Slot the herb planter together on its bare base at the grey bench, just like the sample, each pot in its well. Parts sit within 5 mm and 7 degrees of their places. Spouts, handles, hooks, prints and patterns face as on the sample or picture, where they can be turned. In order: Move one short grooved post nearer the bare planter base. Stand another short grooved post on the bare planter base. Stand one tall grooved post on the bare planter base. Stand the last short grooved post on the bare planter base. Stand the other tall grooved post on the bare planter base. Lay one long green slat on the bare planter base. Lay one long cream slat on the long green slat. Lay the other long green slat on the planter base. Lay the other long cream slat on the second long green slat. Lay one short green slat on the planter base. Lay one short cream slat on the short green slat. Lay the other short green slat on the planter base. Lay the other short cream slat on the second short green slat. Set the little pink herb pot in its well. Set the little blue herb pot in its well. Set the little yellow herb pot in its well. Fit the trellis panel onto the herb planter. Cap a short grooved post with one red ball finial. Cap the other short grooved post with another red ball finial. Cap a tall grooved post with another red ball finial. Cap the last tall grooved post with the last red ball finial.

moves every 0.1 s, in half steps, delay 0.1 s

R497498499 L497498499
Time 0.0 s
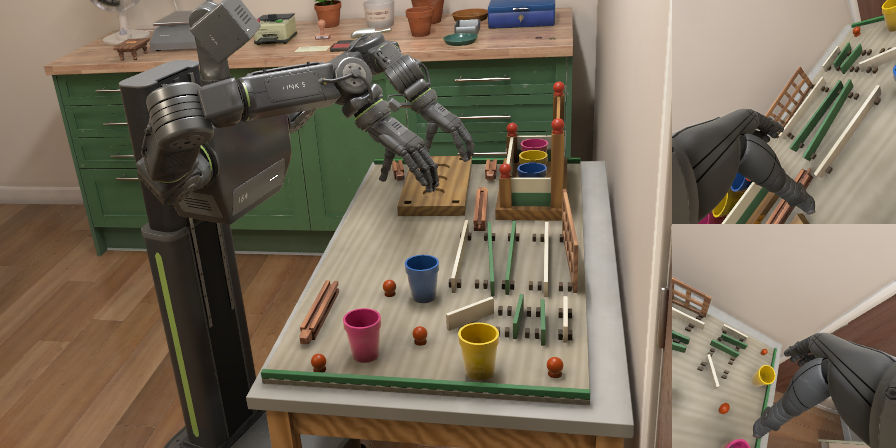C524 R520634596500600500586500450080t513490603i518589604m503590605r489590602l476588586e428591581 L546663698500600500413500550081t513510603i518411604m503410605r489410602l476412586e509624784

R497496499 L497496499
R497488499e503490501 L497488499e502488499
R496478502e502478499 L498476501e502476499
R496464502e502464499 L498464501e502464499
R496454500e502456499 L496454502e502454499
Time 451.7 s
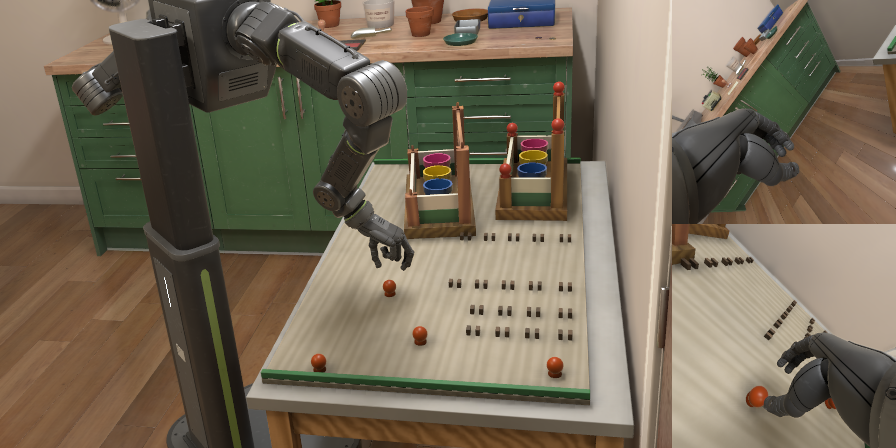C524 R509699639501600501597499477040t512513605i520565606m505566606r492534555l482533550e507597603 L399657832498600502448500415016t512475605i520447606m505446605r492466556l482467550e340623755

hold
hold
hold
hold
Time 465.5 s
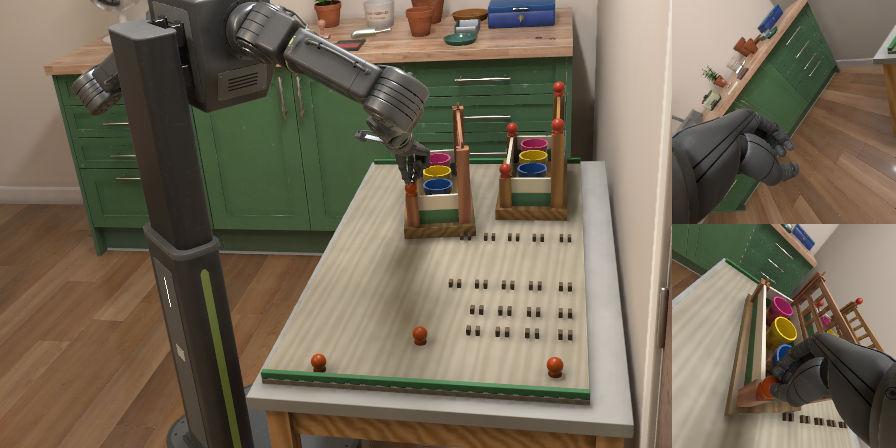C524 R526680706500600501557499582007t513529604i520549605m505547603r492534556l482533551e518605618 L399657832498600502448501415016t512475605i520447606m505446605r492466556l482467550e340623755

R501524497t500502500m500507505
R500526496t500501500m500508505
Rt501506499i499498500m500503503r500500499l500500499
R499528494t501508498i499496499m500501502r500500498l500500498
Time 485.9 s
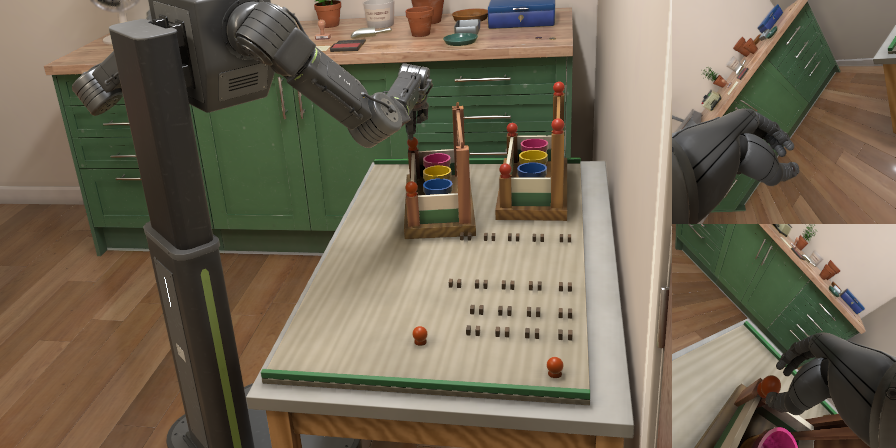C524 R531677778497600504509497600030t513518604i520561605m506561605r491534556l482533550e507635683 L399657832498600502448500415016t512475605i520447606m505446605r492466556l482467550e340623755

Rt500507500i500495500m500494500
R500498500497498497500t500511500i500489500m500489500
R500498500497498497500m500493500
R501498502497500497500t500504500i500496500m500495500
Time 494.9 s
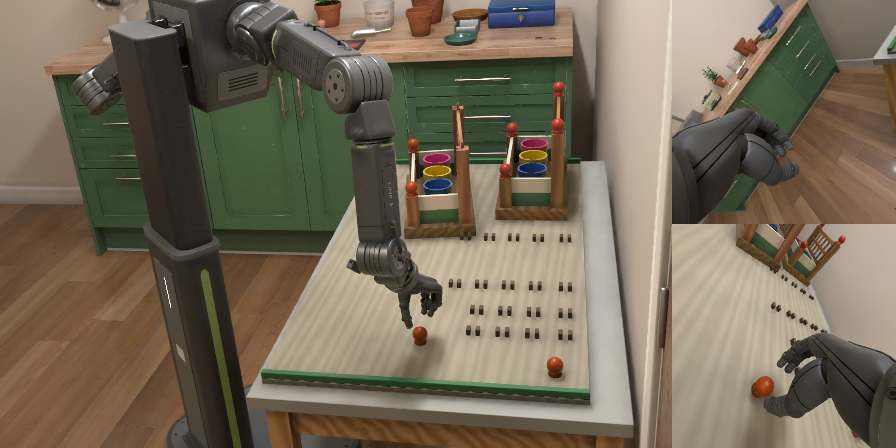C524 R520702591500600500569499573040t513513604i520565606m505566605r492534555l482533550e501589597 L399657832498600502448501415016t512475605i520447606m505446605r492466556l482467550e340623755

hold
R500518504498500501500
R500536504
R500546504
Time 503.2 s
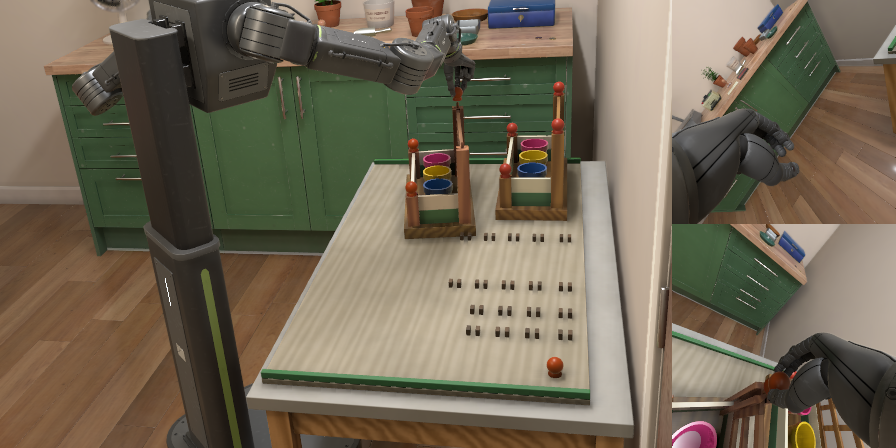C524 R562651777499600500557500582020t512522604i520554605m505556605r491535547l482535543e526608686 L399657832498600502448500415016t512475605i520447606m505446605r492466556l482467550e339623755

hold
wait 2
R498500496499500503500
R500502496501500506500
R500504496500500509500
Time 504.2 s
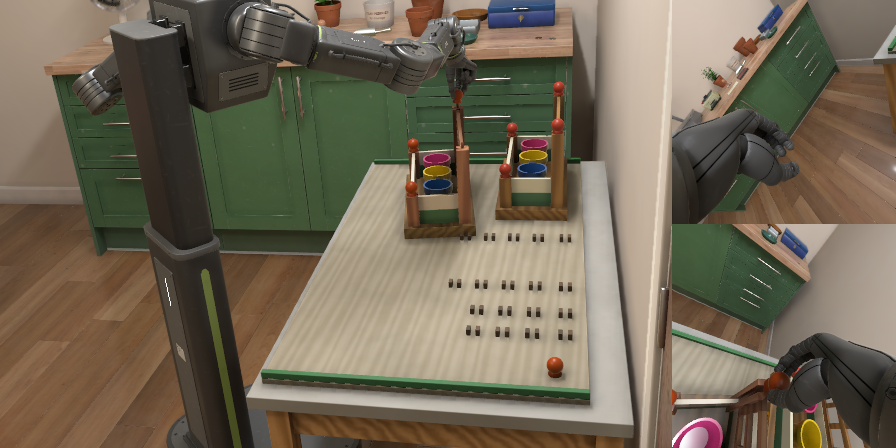C524 R562653776494600500557504582020t512522604i520554605m505556605r491535547l482535543e526608687 L399657832498600502448500415016t512475605i520447606m505446605r492466556l482467550e339623755

R498510496
R498510496
R498512496
R500512496
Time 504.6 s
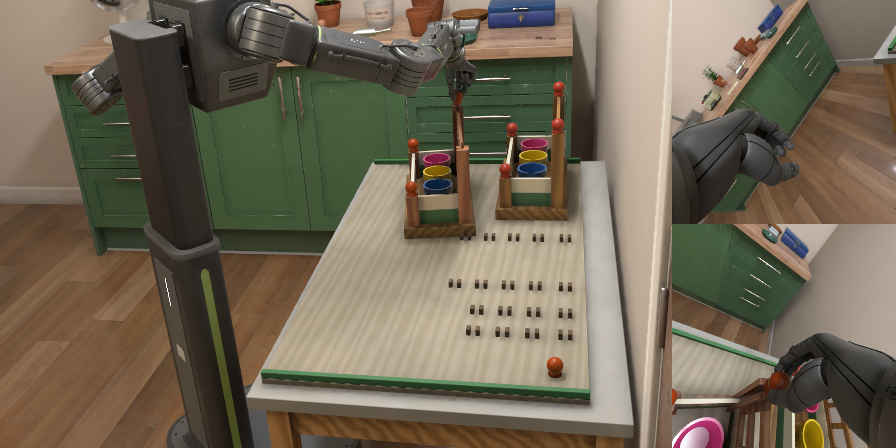C524 R562654776494600500557504582020t512522604i520554605m505556605r491535547l482535543e525608687 L399657832498600502448500415016t512475605i520447606m505446605r492466556l482467550e339623755

R501510497
hold
hold
hold
R501500497
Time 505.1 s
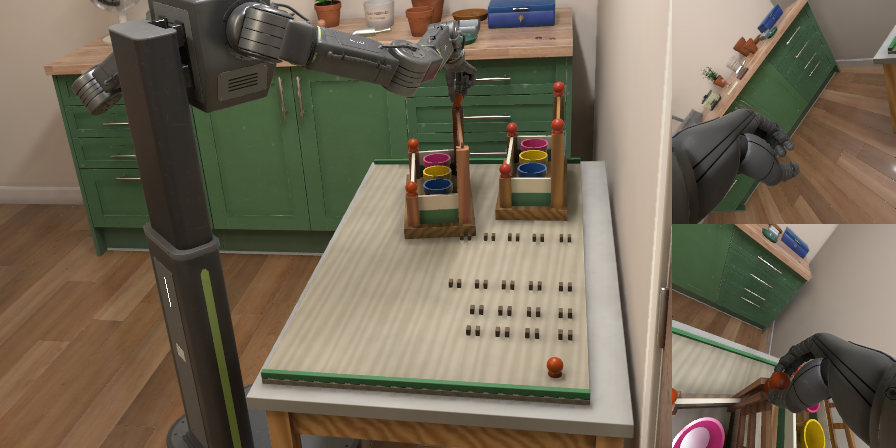C524 R562655776494600500557504582020t512522604i520554605m505556605r491535547l482535543e525609687 L399657832498600502448500415016t512475605i520447606m505446605r492466556l482467550e340623755

hold
hold
Rt502522492i499490497r500501500
R499498498
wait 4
Rt501512497i499494498m500494498
Rt500501500i500499500m500499500
Rt500499500i500501500m500501500
Rt500499500i500502500m500501500
Rt500499500i500502500m500502500
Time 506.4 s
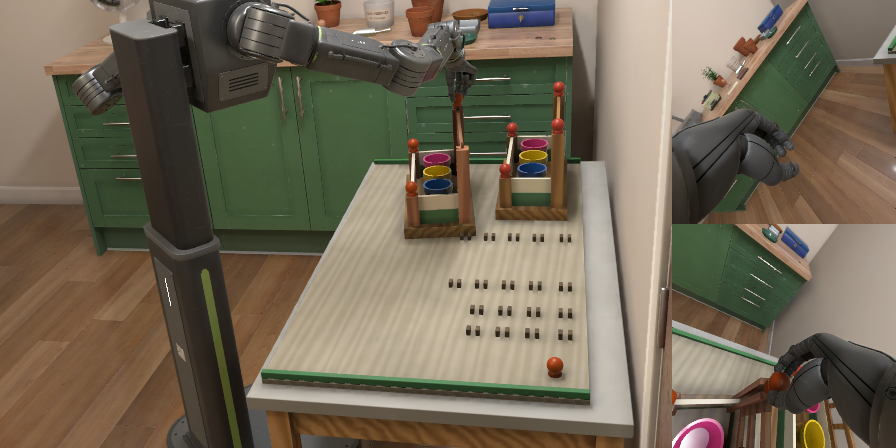C524 R562655777494600500557504582024t512520604i520556606m505558605r491536547l482535543e525609687 L399657832498600502448500415016t512475605i520447606m505446605r492466556l482467550e339623755

Rt500498500i500503500m500503500
Rt500497500i500503500m500503500
Ri500503500m500501500
Rt500499500i500503500r500500503l500499501
Rr500499503l500498505
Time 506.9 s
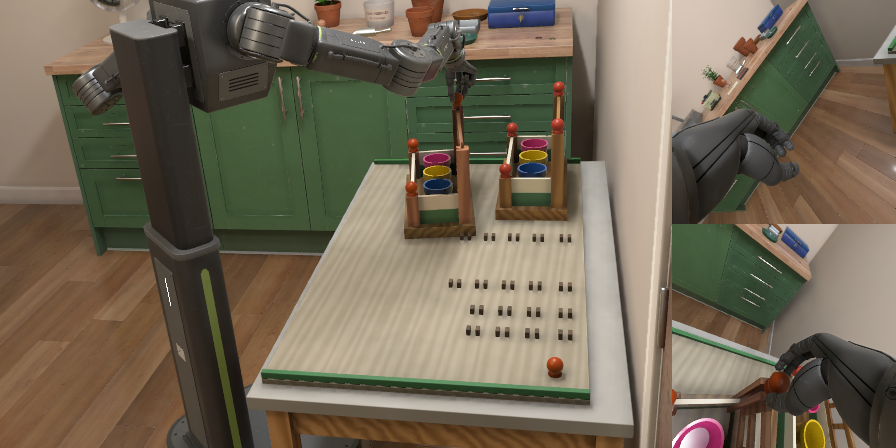C524 R562655777494600500557504582030t512517604i520559606m505560605r491536547l482535543e525609687 L399657832498600502448500415016t512475605i520447606m505446605r492466556l482467550e339623755

Rr500498506l500499503
Rl501499505
R500496496m500501500r500500503
R499488494r500500502l501499503
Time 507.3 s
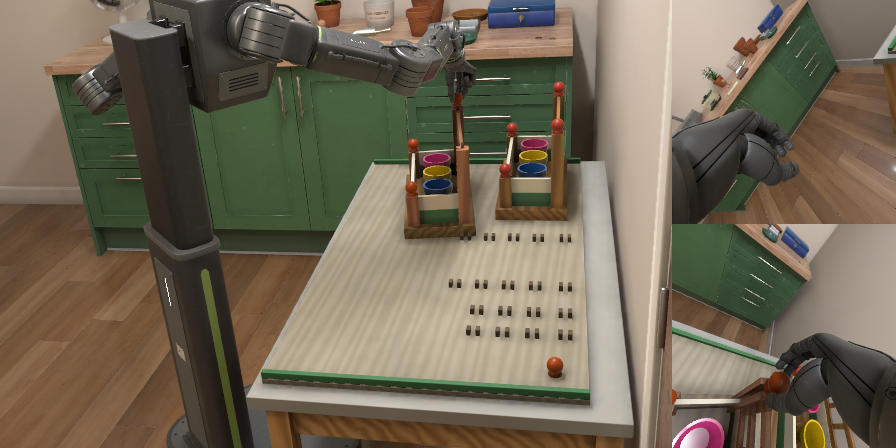C524 R562655777494600500557504582031t512517604i520561606m505560605r491534553l482533548e525609687 L399657832498600502448500415016t512475605i520447606m505446605r492466556l482467550e339623755

R499480494t501501500r500500502
R500472496l500500501
R498474496
hold
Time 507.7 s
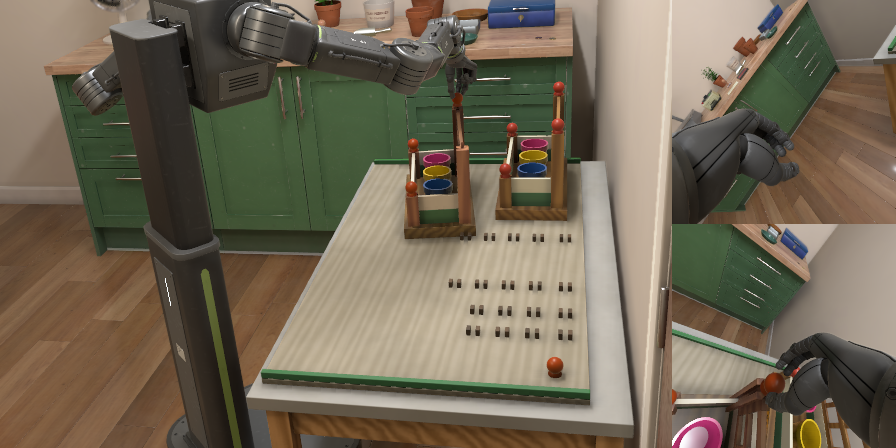C524 R562651776494600500557504582030t513518604i520561606m505561605r491534555l482533550e526608686 L399657832498600502448500415016t512475605i520447606m505446605r492466556l482467550e339623755

hold
hold
R499498498501500497500t500502500i499496500m500498500
R499496498500500496500t500507500i499491500m500492500
R498496496501500493500t500507500i500493500m500493500
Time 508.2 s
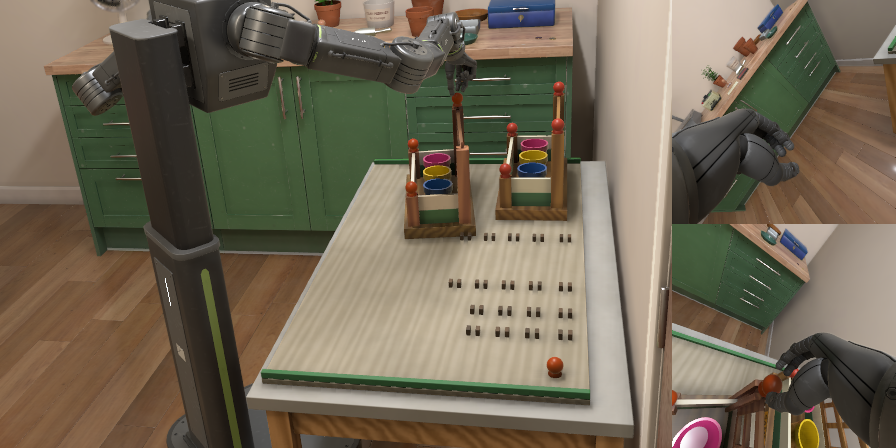C524 R562650776494600500557503582028t513519604i520559606m505560605r491534555l482533550e526607686 L399657832498600502448500415016t512475605i520447606m505446605r492466556l482467550e339623755

R498496496501500493500t501512497i499494498m500494498r500500499l500500499
R498496496501500493500t499500500i500497500m500498500r500499500l501500500
R498496496499500494500t499501500i500496500m500496500
R498498496m500497501r500500501l500500501
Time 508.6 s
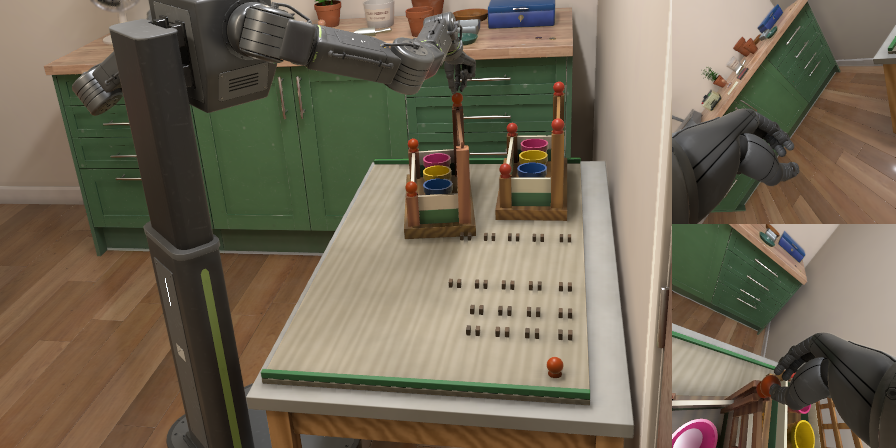C524 R562649776498600500557501582012t513528603i519552605m505553604r492534555l482533549e526607685 L399657832498600502448500415016t512475605i520447606m505446605r492466556l482467550e339623755

R498500496t500502501m500497500
R498502496t500503501
R498504496t502515495i499492497m500492497r500500498l500500499
Rt500502500i501500500m500499500r500500499l501500500
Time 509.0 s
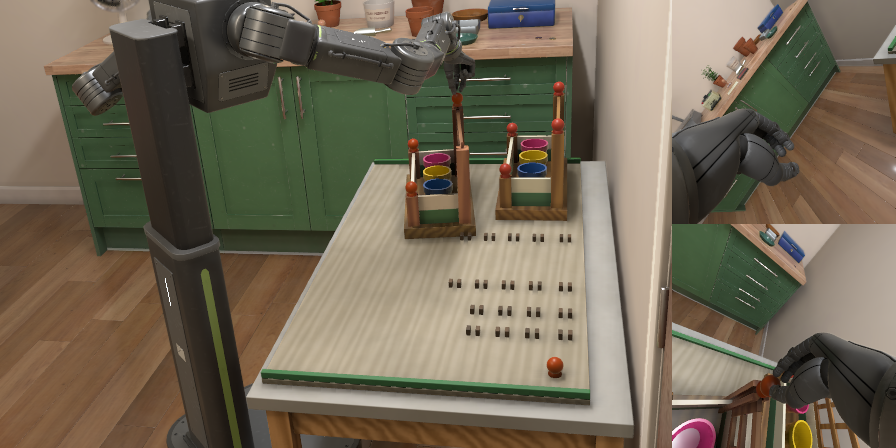C524 R562650776500600500557500582008t513528605i520549605m505549605r492534556l482533550e526608685 L399657832498600502448500415016t512475605i520447606m505446605r492466556l482467550e339623755

Ri500502501
Rm500504502r500500501
Rm500504502
Rm500504502
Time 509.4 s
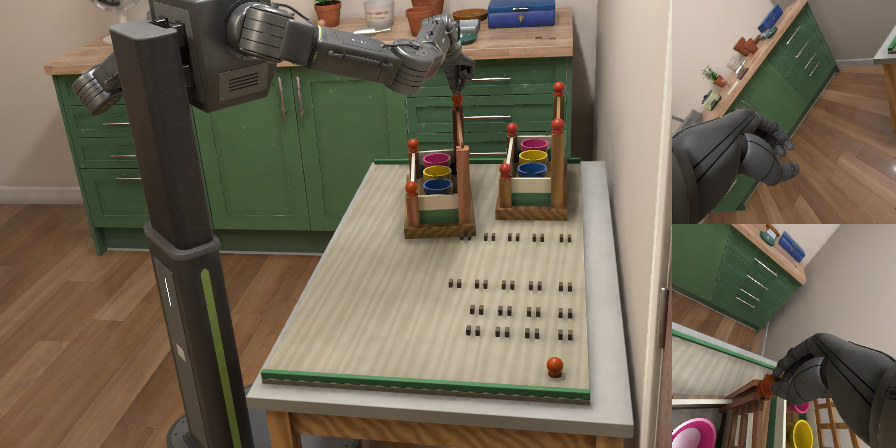C524 R562650776500600500557500582005t513530604i520549606m505547604r492534555l483533550e526608685 L399657832498600502448500415016t512475605i520447606m505446605r492466556l482467550e339623755

Rm500504502
R501506497m500504502
R501512497m500505502
R500518496
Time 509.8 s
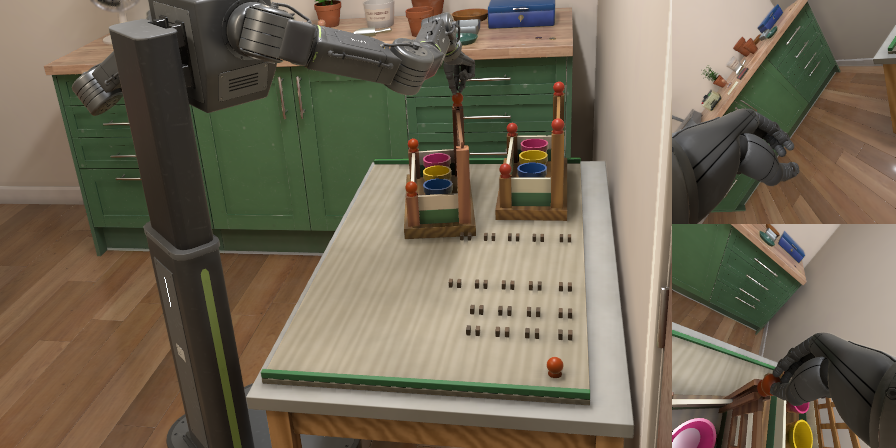C524 R562650776500600500557500582006t512530605i520549606m505548604r492534556l483533550e526608685 L399657832498600502448500415016t512475605i520447606m505446605r492466556l482467550e339623755

R498520496
R498522496m501503502
R500522496
R500524496m501499500
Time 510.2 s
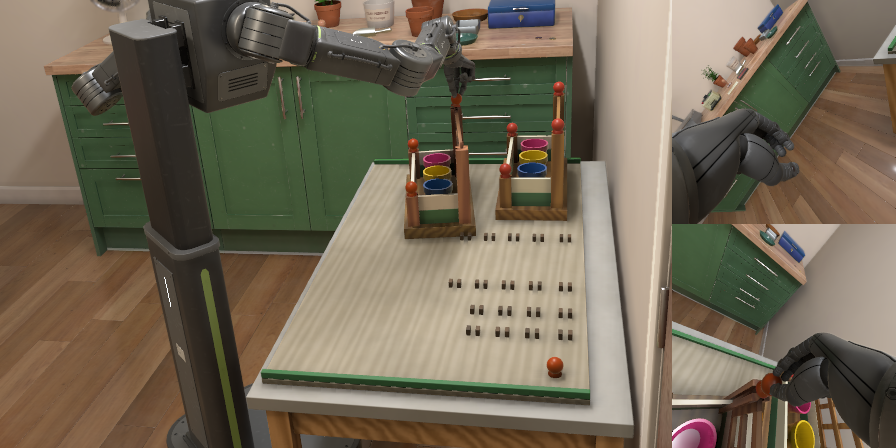C524 R562652776500600500557500582011t512528605i520550606m505553607r492534556l483533550e526609685 L399657832498600502448500415016t512475605i520447606m505446605r492466556l482467550e339623755

R502526495i500499499m500497499
R503524497t501504499i500498499m500496499
R500520496t502506499i500498499m499494498
R500524496t502508498m499494498
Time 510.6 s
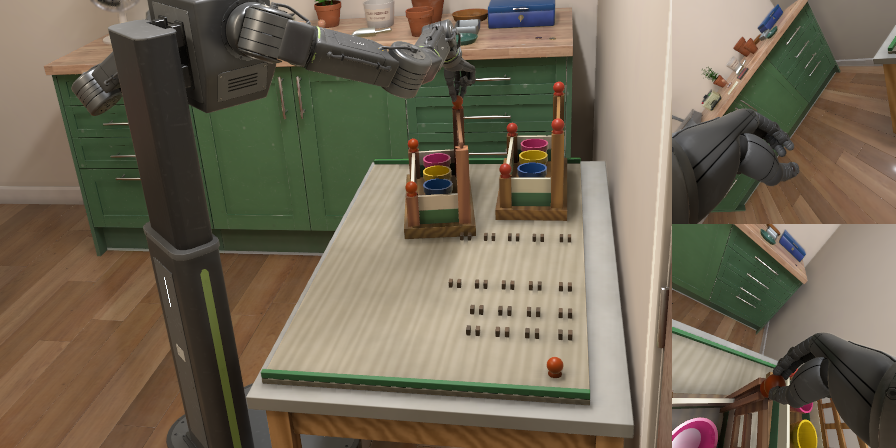C524 R562654776500600500557500582015t512524605i520550605m506554607r492534556l483533550e525609685 L399657832498600502448500415016t512475605i520447606m505446605r492466556l482467550e339623755

R500526496t502509498m499493498
R500528496m500494498
R502530495t502514496i499496499m500492497r500500499l500500499
Rr500500498l500500498
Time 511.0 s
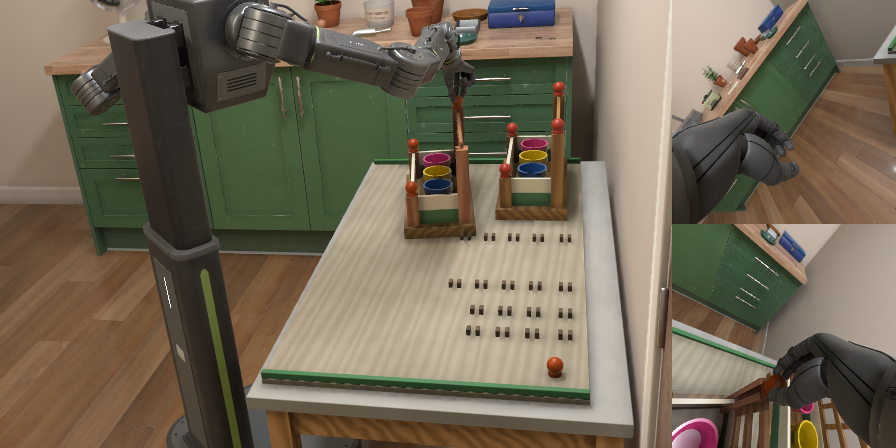C524 R562655776501600501557499582017t512523605i520550605m505555606r492534556l483533550e525610686 L398657832498600502448501415016t512475605i520447606m505446605r492466556l482467550e339623755

Rt501514497m500492498
Rr500500498l500500498
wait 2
R505498497t501510498i499497499m500494498
R506490493t500503500i500499500m500498500
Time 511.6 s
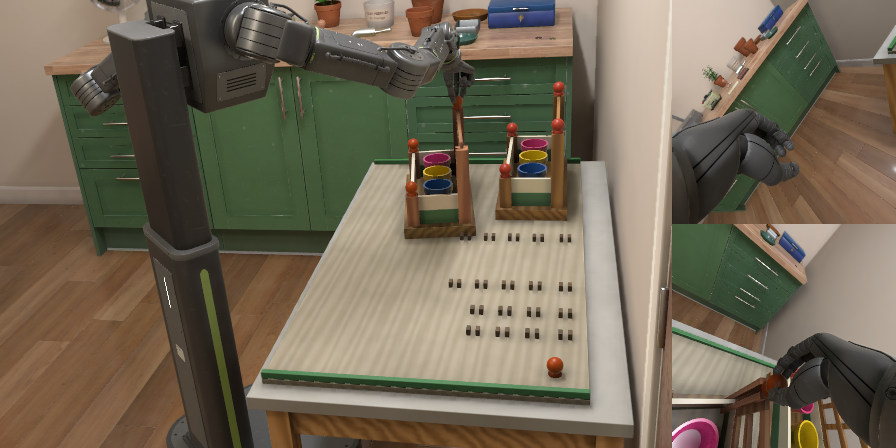C524 R562655776501600501557499582017t512523605i520550605m505555606r492534553l482533548e525610686 L398657832498600502448501415016t512475605i520447606m505446605r492466556l482467550e339623755

R506476493496502502500t500499500i500501500m500501500
R503466492t500498500
R499468494t500497500i500502500m500503500
Rt500499500i500504500m500501500r500500501l500500501
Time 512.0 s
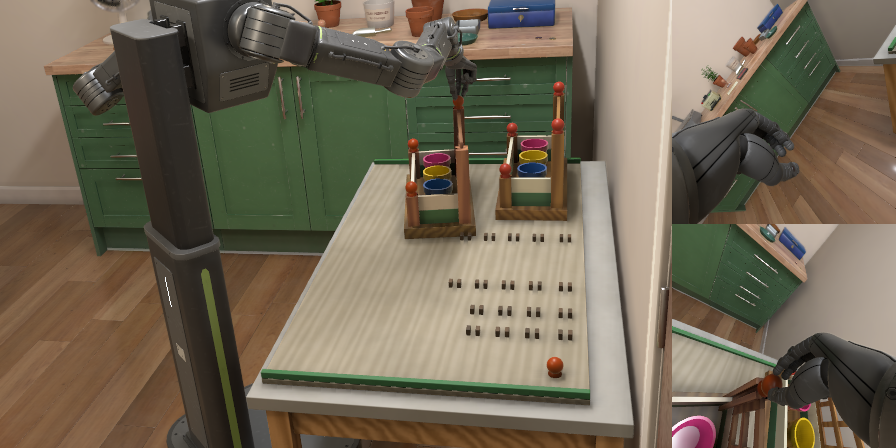C524 R563652775500600499558501582018t512523605i520551605m506555606r492534553l482533548e526609685 L400657832498600502448500415016t512475605i520447606m505446605r492466556l482467550e339623755

Rt500501499m500499499r500500502
R499498498l500500501
Rt500502499l500500502
R500496496t500499500i500502500m500502500r500500501
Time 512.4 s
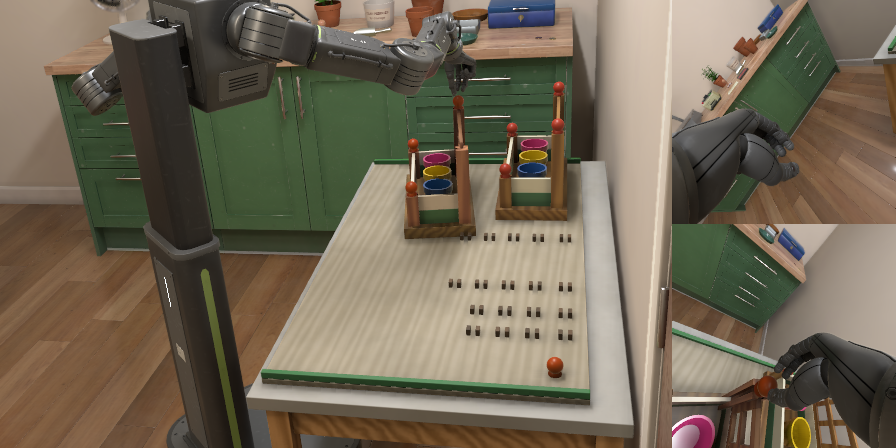C524 R563649775500600499558501582020t512523605i520555605m506555605r492533554l482533549e526608685 L399657832498600502448500415016t512475605i520447606m505446605r492466556l482467550e339623755

R501482482t500493500i500508500m500508500
R500468462t500490500i499510500m500510500
R504464428
R506468394
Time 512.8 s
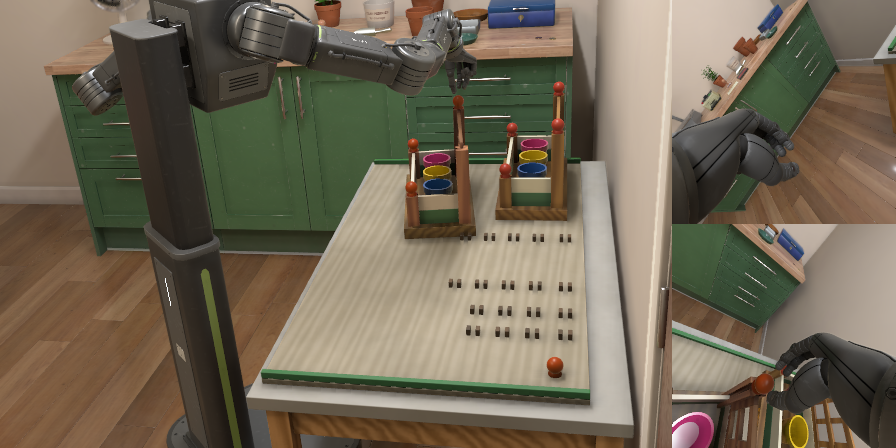C524 R563646772500600499558501582035t512516605i520563605m506563605r492533555l482533550e529607679 L399657832498600502448500415016t512475605i520447606m505446605r492466556l482467550e339623755

R509476372501502502500
R509480363501506502500e512494373
R509484362499512503500e504490375
R507486362498516501500e496486376
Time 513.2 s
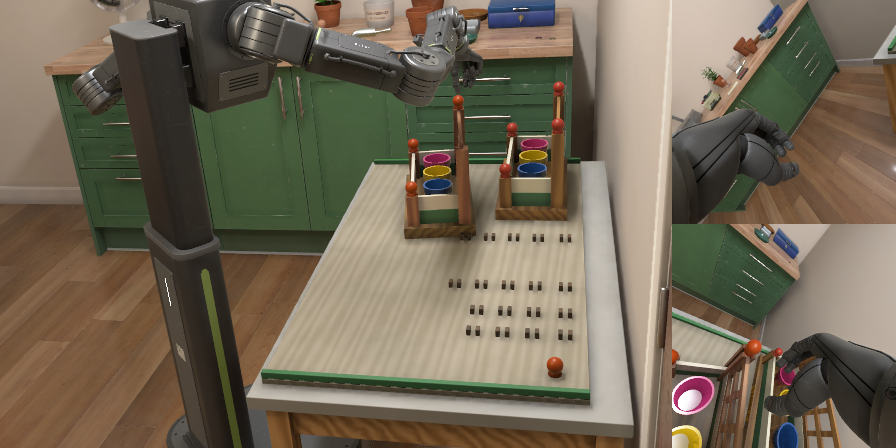C524 R565642750500600500560500580039t512513605i519565605m506566605r492534555l482533550e531607657 L399657832498600502448500415016t512475605i520447606m505446605r492466556l482467550e339623755

R507488362498522501500e488484378
R507492362500530500500e479478379
R509492362501536502500e472478387
R509494362501540502500e467468392
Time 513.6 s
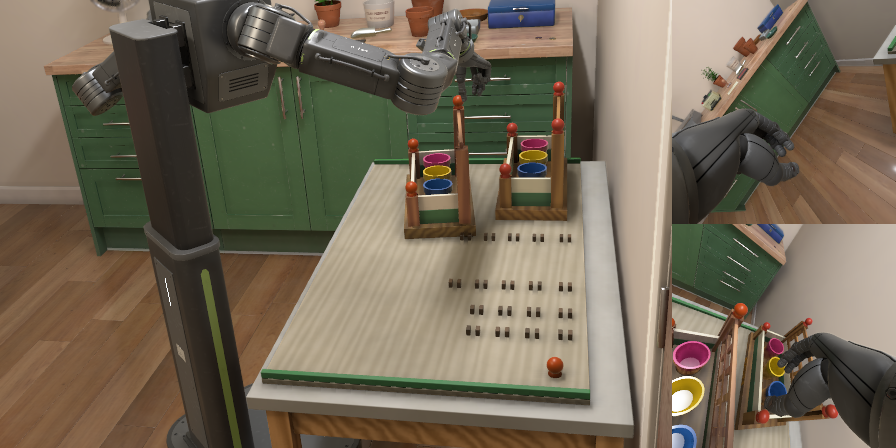C524 R566640726500600500571500570039t512513605i519565605m506566605r492534555l482533550e527604635 L399657832498600502448500415016t512475605i520447606m505446605r492466556l482467550e339623755

R507496362498540501500
R507498362498542501500
R508498364498542501500
R509498363500542500500
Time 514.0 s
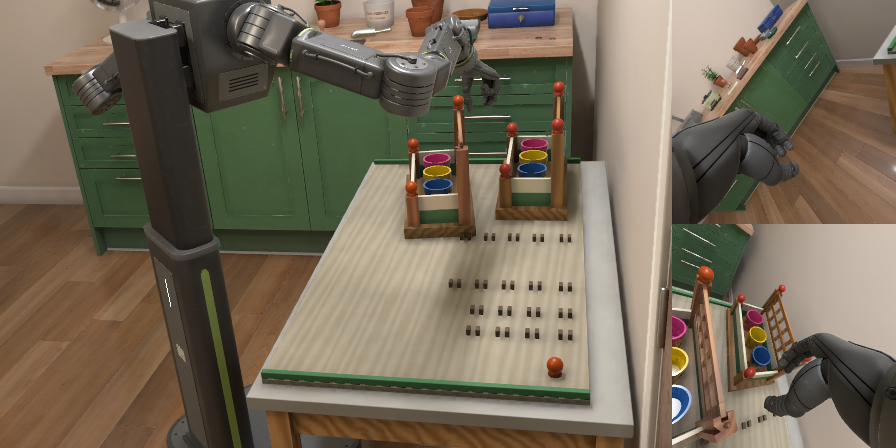C524 R567639702500600500586500551039t512513605i519565605m506566605r492534555l482533550e520596617 L399657832498600502448500415016t512475605i520447606m505446605r492466556l482467550e339623755

R508500364500542500500
R507500362500542500500
R508502364498542501500
R508504364498542501500
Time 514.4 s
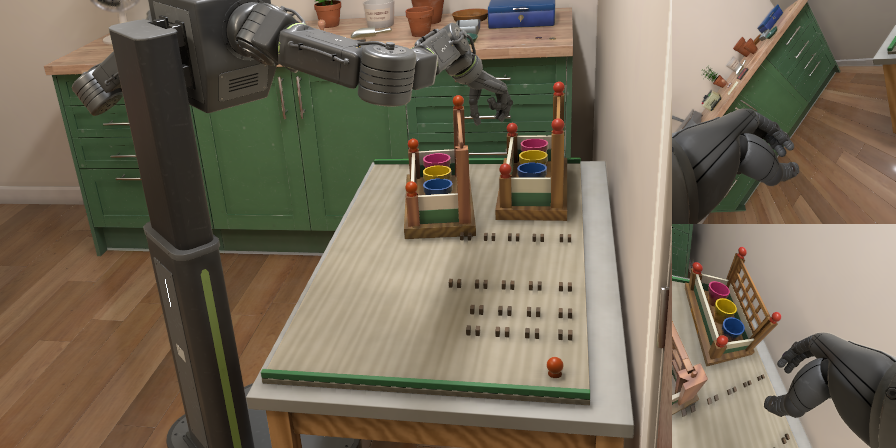C524 R569639681500600501595500530039t512513605i519565605m506566605r492534555l482533550e512588606 L399657832498600502448500415016t512475605i520447606m505446605r492466556l482467550e339623755

R507506367498542501500
R507506367500542500500
R507508367500542500500
R508510366500542500500
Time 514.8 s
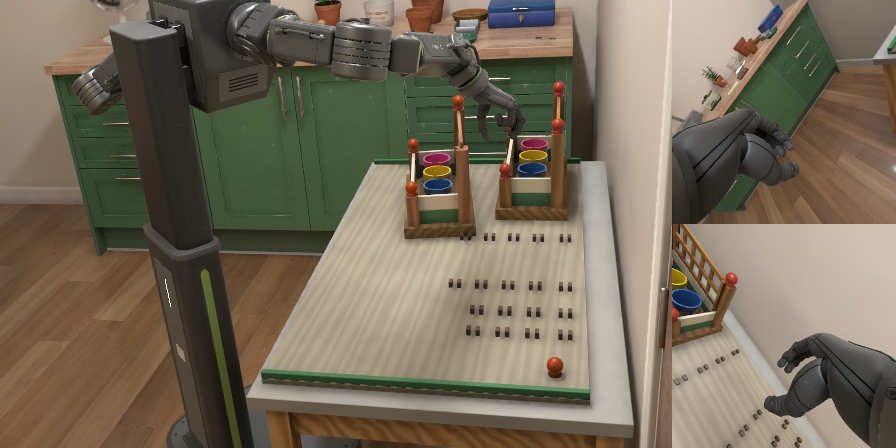C524 R570640654500600501600500501039t512513605i519565605m506566605r492534555l482533550e501571596 L399657832498600502448500415016t512475605i520447606m505446605r492466556l482467550e339623755

R508512366498542501500
R508514366498542501500
R507516367497542499500
R507520369499542498500e481486493
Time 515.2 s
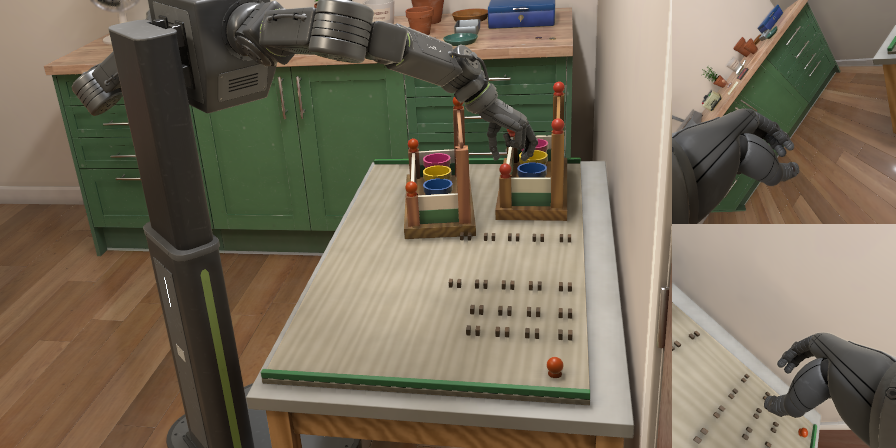C524 R572643630499600501597501475039t512513605i519565605m506566605r492534555l482533550e495564594 L399657832498600502448500415016t512475605i520447606m505446605r492466556l482467550e339623755

R507522369499542498500e483494492
R507524369500542500500
R508528370498540501500
R509534372498538501500
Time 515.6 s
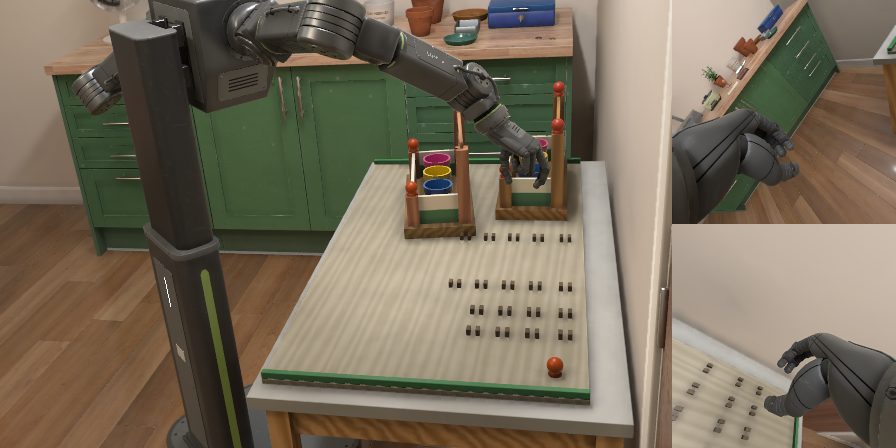C524 R573647606500600501587501451039t512513605i519565605m506566605r492534555l482533550e493563593 L399657832498600502448501415016t512475605i520447606m505446605r492466556l482467550e339623755

R508540375497532499500
R506546376497526499500
R506554380497518499500
R506564385498512501500
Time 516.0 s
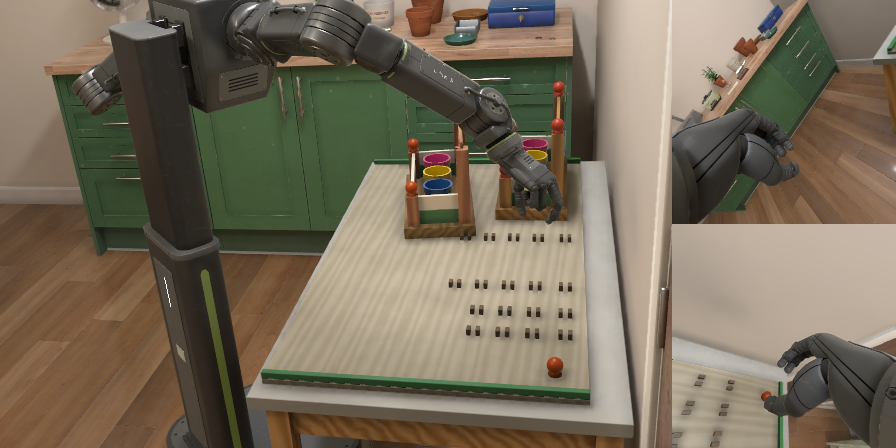C524 R574653586500600501577500437039t512513605i519565605m506566605r492534555l482533550e495566594 L399657832498600502448500415016t512475605i520447606m505446605r492466556l482467550e339623755

R508574393498508501500
R507580402
R506574422499502498500
R504558443
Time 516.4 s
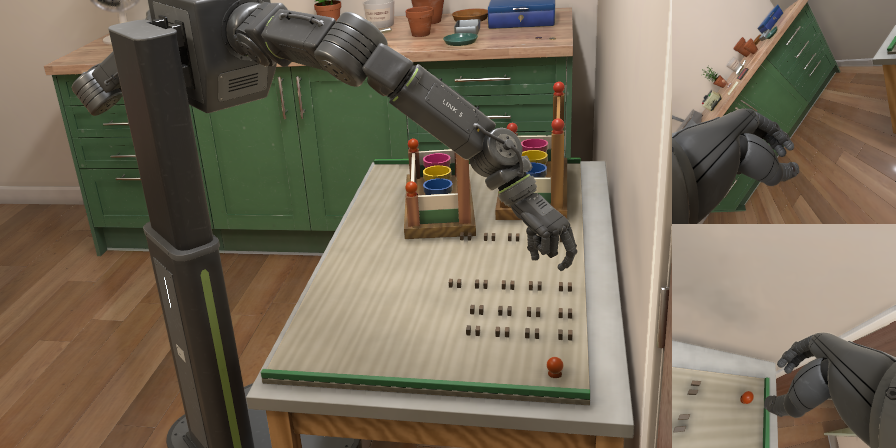C524 R576668564500600501573501432039t512513605i519565605m506566605r492534555l482533550e502579597 L399657832498600502448501415016t512475605i520447606m505446605r492466556l482467550e339623755

R504534470
R501516488
hold
hold
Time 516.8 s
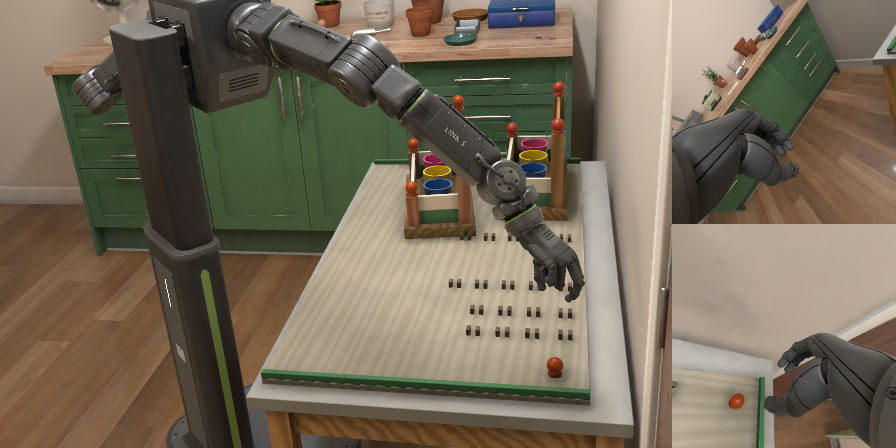C524 R576673558500600501573500432039t512513605i519565605m506566605r492534555l482533550e504584599 L399657832498600502448501415016t512475605i520447606m505446605r492466556l482467550e339623755

hold
hold
hold
hold
R498498505
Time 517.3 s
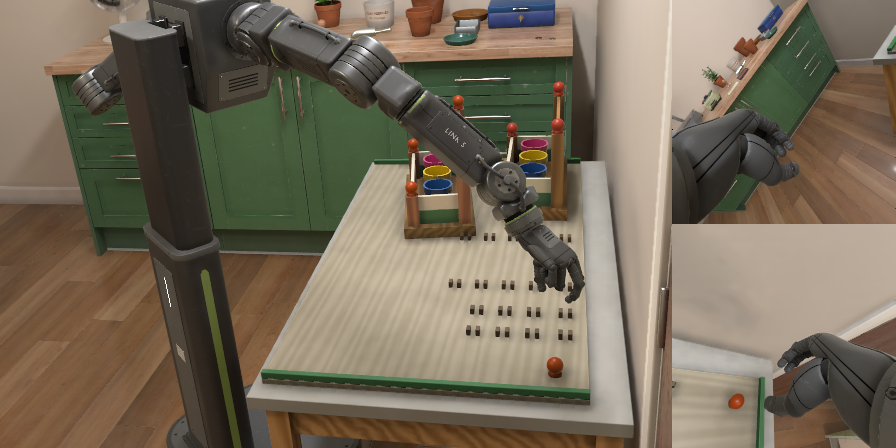C524 R576674558500600501573500432039t512513605i519565605m506566605r492534555l482533550e504585599 L399657832498600502448501415016t512475605i520447606m505446605r492466556l482467550e339623755

hold
R498498505
hold
hold
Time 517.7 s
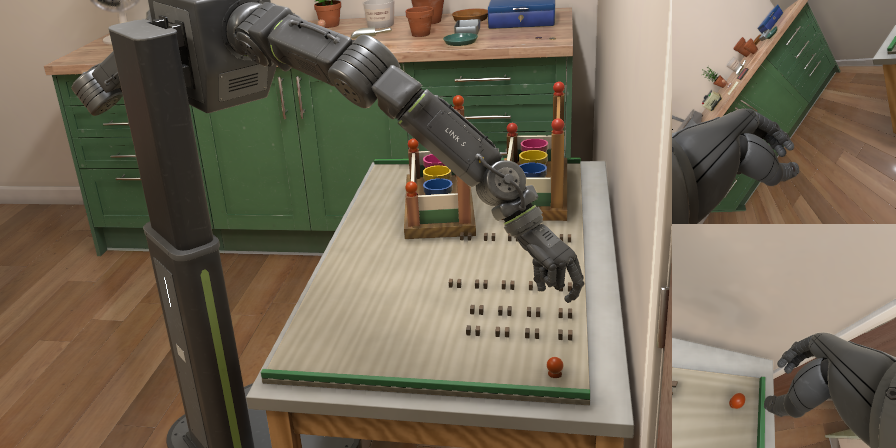C524 R576674559500600501573500432039t512513605i519565605m506566605r492534555l482533550e504585599 L399657832498600502448501415016t512475605i520447606m505446605r492466556l482467550e339623755

hold
R498500501 L498502501
R498508501e500510500 L498510501e500510500
R498522501e500524500 L498524501e500524500
R498538501e500540500 L499542503e500540500
R501554502e503554503 L499556503e502550499
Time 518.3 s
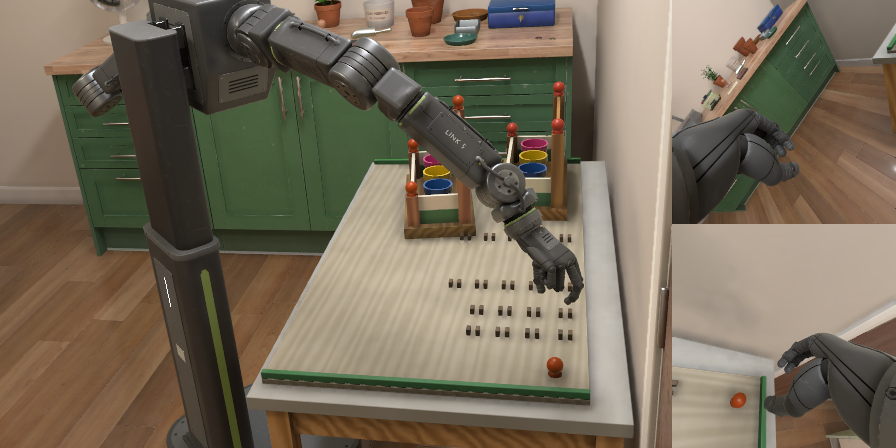C524 R576676559500600501573500432039t512513605i519565605m506566605r492534555l482533550e504586599 L399659832498600502448501415016t512475605i520447606m505446605r492466556l482467550e340625755

R501560502e503560503 L499562503e503554497
R499556503e503556503 L498556501e501552497
R498548501e500550500 L498550501e500550500
R498546501e500548500 L498550501e500550500
